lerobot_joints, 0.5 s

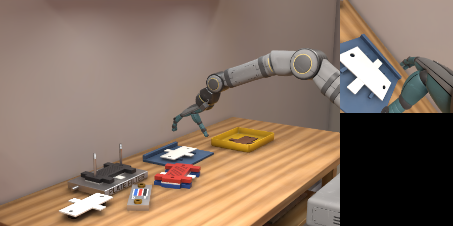R joints 11 48 11 64 -12 31 -2, 683 -43 879, 1 -7 -100, 100 3 1, 81, tips 13 -25 95, 17 103 95, 3 104 96. Torso joints 475. Base. Camera -270 1398 1337, 57 -79 -22, -81 -58 0
{"j1.pos": 11.3, "j2.pos": 47.8, "j3.pos": 10.7, "j4.pos": 64.1, "j5.pos": -11.6, "j6.pos": 30.9, "j7.pos": -1.9, "grip.pos": 100, "thumb_x.pos": 12.6, "thumb_y.pos": -24.8, "thumb_z.pos": 95.2, "index_x.pos": 17.4, "index_y.pos": 102.6, "index_z.pos": 95.2, "middle_x.pos": 3.4, "middle_y.pos": 103.5, "middle_z.pos": 96.5, "t1.pos": 475.2, "forward.pos": 0.0, "left.pos": 0.0, "turn_left.pos": 0.0}

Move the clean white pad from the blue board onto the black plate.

{"j1.pos": 5.3, "j2.pos": 53.0, "j3.pos": 7.9, "j4.pos": 61.4, "j5.pos": -12.8, "j6.pos": 28.0, "j7.pos": 3.7, "grip.pos": 100, "thumb_x.pos": 12.7, "thumb_y.pos": -24.8, "thumb_z.pos": 95.2, "index_x.pos": 17.3, "index_y.pos": 102.7, "index_z.pos": 95.1, "middle_x.pos": 2.9, "middle_y.pos": 103.6, "middle_z.pos": 96.4, "t1.pos": 475.2, "forward.pos": 0.0, "left.pos": 0.1, "turn_left.pos": 0.0}
